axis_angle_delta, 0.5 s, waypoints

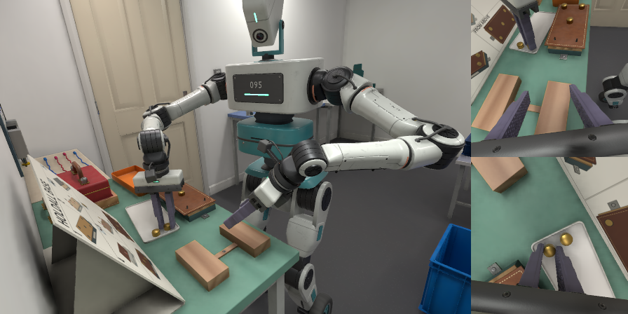R 520 -83 842, 0 0 -100, 62 -78 1, 23. L 433 126 902, 12 -70 -71, -99 -17 0, 76. Base. Camera 874 517 1281, -71 -62 -34, -63 77 -7

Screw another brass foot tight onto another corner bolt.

right position: 0.0 0.0 3.5; rotation: 0.01 0.01 1.00 30.8; gripper: 1.3
left position: 0.0 0.0 0.0
base: 0.0 0.0 0.0
